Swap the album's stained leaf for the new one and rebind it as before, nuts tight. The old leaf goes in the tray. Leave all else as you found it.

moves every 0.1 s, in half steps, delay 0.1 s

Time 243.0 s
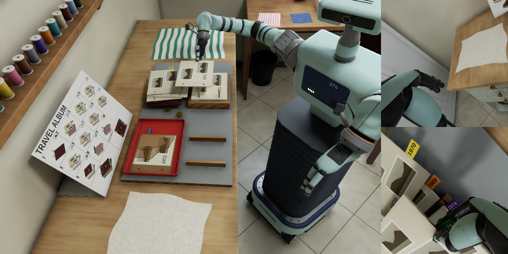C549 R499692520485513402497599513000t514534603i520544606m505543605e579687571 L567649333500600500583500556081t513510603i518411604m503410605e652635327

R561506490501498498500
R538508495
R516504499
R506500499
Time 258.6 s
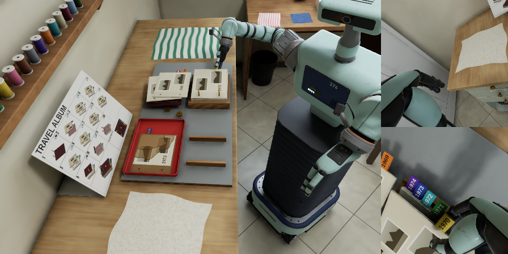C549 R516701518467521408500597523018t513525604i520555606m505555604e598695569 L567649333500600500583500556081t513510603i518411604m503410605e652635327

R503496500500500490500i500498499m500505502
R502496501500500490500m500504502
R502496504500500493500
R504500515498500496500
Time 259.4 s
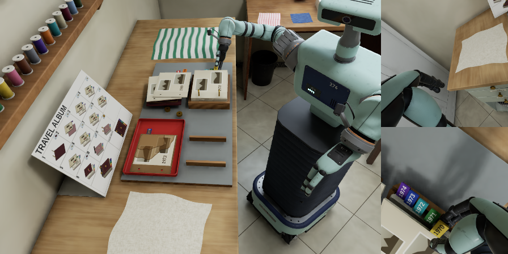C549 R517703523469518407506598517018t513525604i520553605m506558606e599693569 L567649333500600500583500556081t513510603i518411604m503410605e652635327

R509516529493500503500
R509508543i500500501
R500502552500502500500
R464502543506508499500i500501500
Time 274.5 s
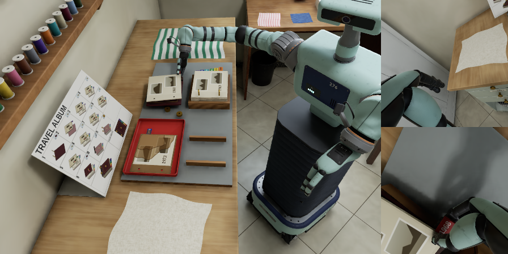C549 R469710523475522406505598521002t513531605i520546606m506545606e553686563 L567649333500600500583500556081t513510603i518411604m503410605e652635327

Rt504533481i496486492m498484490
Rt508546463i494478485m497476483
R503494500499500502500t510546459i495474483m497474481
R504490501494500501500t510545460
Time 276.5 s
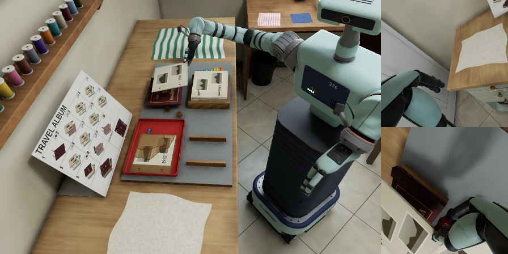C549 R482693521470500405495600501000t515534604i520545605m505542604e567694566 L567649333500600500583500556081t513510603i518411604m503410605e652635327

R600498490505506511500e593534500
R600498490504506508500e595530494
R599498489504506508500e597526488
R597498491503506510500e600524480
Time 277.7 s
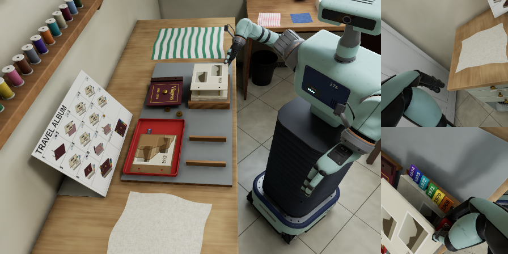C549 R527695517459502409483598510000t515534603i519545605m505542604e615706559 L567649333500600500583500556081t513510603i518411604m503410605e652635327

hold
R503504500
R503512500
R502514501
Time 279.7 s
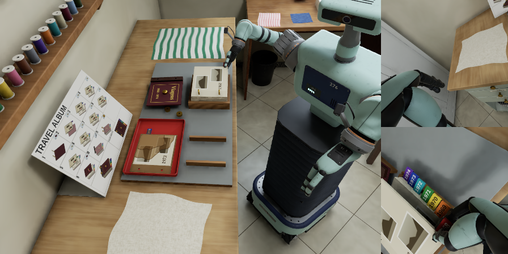C549 R527699517460514409483596522000t514534603i519545605m505542604e615703560 L567649333500600500583500556081t513510603i518411604m503410605e652635327

R502498501501500498500t500499500
R503498500502502497500t500499499i500502500m500502500
R503496500501502496500t500499499i500502500m500503500
R502496501499502492500t500496499i500506500m500508500
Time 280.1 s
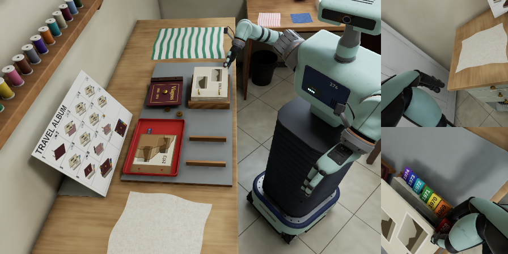C549 R527700517459515410485596523002t515530604i519547605m505543604e615702561 L567649333500600500583500556081t513510603i518411604m503410605e652635327

R503496502500500490500t499493500i500508500m500512500
R503494502499500492500t498495501i500505500m500513501
R502496501499502492500m500513502
R500496500499502492500m500509502
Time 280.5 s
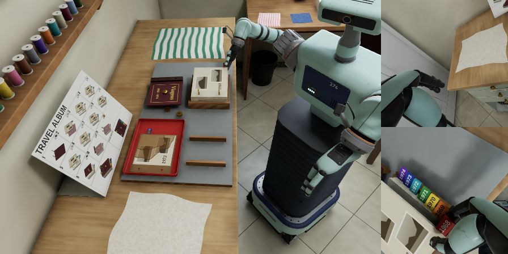C549 R527699517460517410491597523015t514525604i519554605m505552603e613700563 L567649333500600500583500556081t513510603i518411604m503410605e652635327

R502496501499502492500i501500500
R503496500501502491500m501507503
R501496498501502491500
R502496501499502492500i500499500
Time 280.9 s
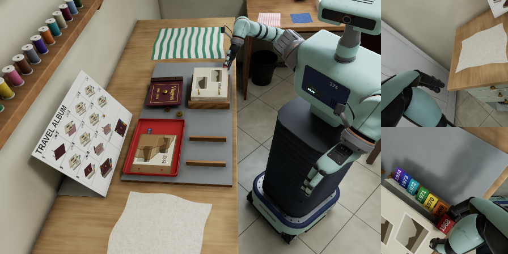C549 R527699517460520411498597523018t513525604i520554605m505556604e611698565 L567649333500600500583500556081t513510603i518411604m503410605e652635327

R502496501499502492500m500504502
R501496498499500492500m500503502
R502496501499500492500m500502501
R502496504499502492500m499501501e490498503
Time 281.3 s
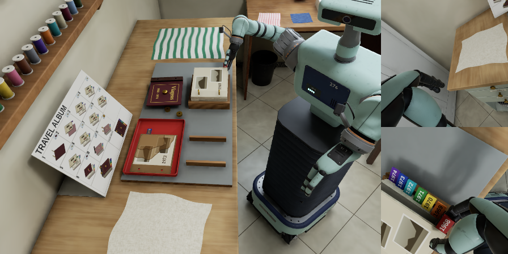C549 R527698517461523411505597522019t513525604i520554605m506558606e609695567 L567649333500600500583500556081t513510603i518411604m503410605e652635327

R504498508499502494500m499500501
R507504517496500499500m500498500
R510512524493500503500m500496499
R506520519490500503500
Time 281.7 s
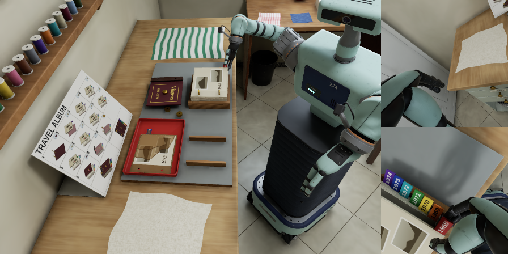C549 R528699519461522411509598520019t513525604i520554605m505558607e610695566 L567649333500600500583500556081t513510603i518411604m503410605e652635327

R505522513489500505500i499499500
R511516525492500504500m500499499
R518508540496500502500
R520504541
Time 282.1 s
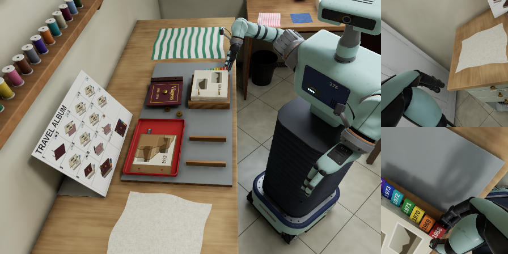C549 R529703524460515409506599513017t513525604i520554605m505555606e616698563 L567649333500600500583500556081t513510603i518411604m503410605e652635327

R517500534i501500500
R511498520i501501500
hold
hold
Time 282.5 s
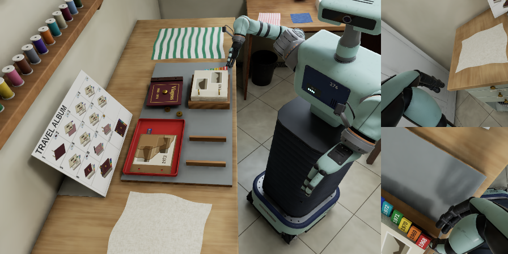C549 R532704531460514409506599513016t513525604i520553605m505554605e620695563 L567649333500600500583500556081t513510603i518411604m503410605e652635327

R497480505t500497500i500503500m500503500
R490458510t500492500i500508500m500508500
R475440511t500488500i500512500m500512500e458482524
R456432510499496502500t500490500
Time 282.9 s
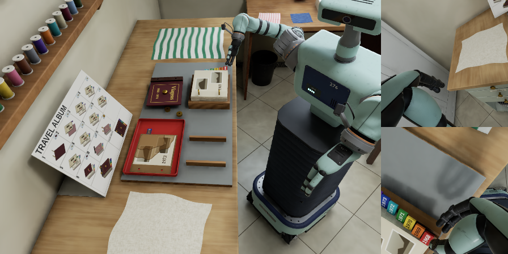C549 R531700532460514409506599513023t513522605i520557605m505557605e618693565 L567649333500600500583500556081t513510603i518411604m503410605e652635327

R428448501499492502500
R408472488499490502500
R399486483500488500500
R399490480500488500500
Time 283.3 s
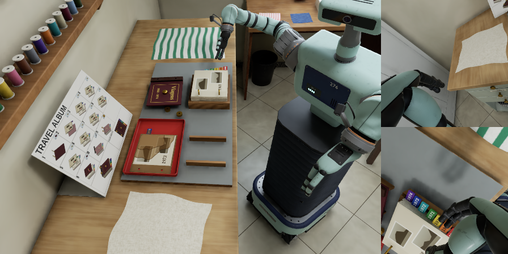C549 R516690532465514407505599513041t513512605i520566605m505567605e599688572 L567649333500600500583500556081t513510603i518411604m503410605e652635327

R397490479499488502500
R399490480500488503500e388474489
R401490474502490501500
R405492465504490501500
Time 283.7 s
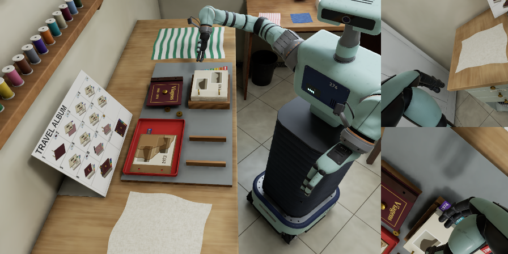C549 R493688527476514404504599513042t513512605i520567605m505567605e574681572 L567649333500600500583500556081t513510603i518411604m503410605e652635327

R413496450507490500500
R420498436510492500500
R431500424512494501500
R440502418514496500500
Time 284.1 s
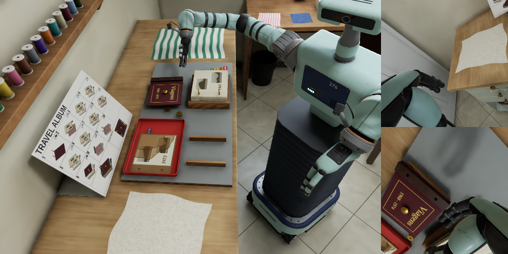C549 R471688514486519403503598519042t513512605i520567605m505567605e547669562 L567649333500600500583500556081t513510603i518411604m503410605e652635327

R443502418514496500500e426468445 Le500500500
R447500423517496500500e426480438 Le500500500
R458500441524496500500
R475502460533498499500
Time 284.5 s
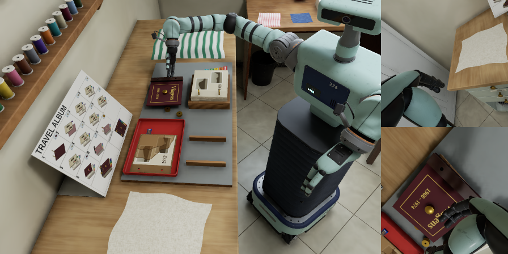C549 R460689499490529405503596529042t513512605i520567605m505567605e535664553 L567649333500600500583500556081t513510603i518411604m503410605e652635327

R489500477537500499500
R497498490537500499500
R501500496536498498500
R502502494536498498500
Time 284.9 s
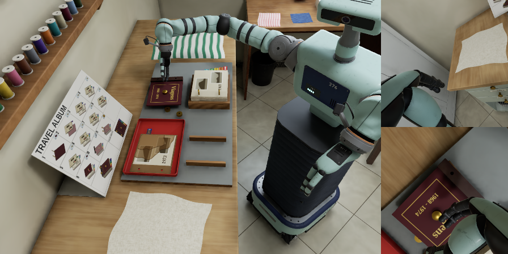C549 R455691494492553415504585553042t513512605i520567605m505567605e527660545 L567649333500600500583500556081t513510603i518411604m503410605e652634327

R500502493537500499500
R500502493537498499500
R502502494537498497500
R502502494537500497500
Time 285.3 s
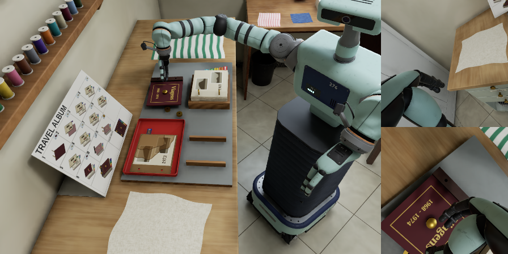C549 R455693493494574433504567574042t513512605i520567605m505567605e523657538 L567649333500600500583500556081t513510603i518411604m503410605e652634327

R502502494537498499500
R502502494537498499500
R500504493536498498500e478480455
R500504493536498498500
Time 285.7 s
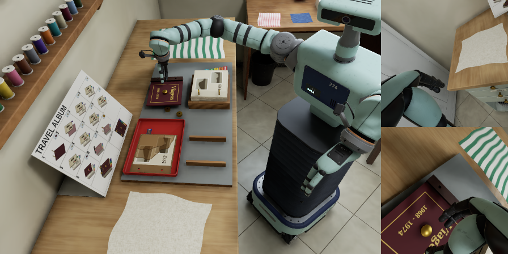C549 R455694493497590457505543590042t513512605i520567605m505567605e518654530 L567649333500600500583500556081t513510603i518411604m503410605e652634327

R500502493536498498500e481474450
R500504493537498497500
R502506494536498498500e484478447
R501512496533498499500
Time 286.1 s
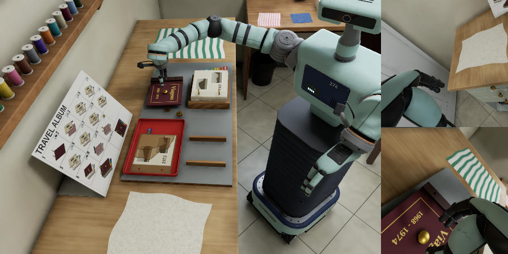C549 R454696492499599483504517598042t513512605i520567605m505567605e514648520 L567648333500600500583500556081t513510603i518411604m503410605e653634327

R501520498522500501500e488500465
R503528500509500501500e492502480
R503520502503500500500
hold
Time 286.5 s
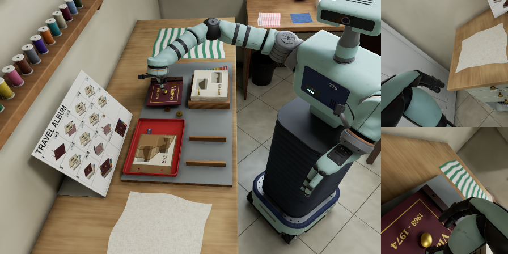C549 R454702492500600500503500600042t513512605i520567605m505567605e512647513 L567649333500600500583500556081t513510603i518411604m503410605e652635327

hold
R503498500
hold
R502506501
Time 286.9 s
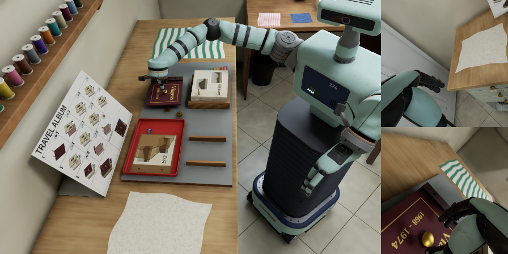C549 R454702492500600500503500600042t513512605i520567605m505567605e512647513 L567649333500600500583500556081t513510603i518411604m503410605e652635327

R502516501
R503522500
R503522500e495508489
R502520501
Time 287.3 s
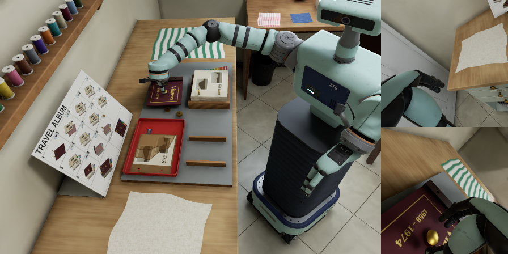C549 R454707492500600500504500600042t513512605i520567605m505567605e512649512 L567649333500600500583500556081t513510603i518411604m503410605e652635327

R502514501
R503506500
hold
hold
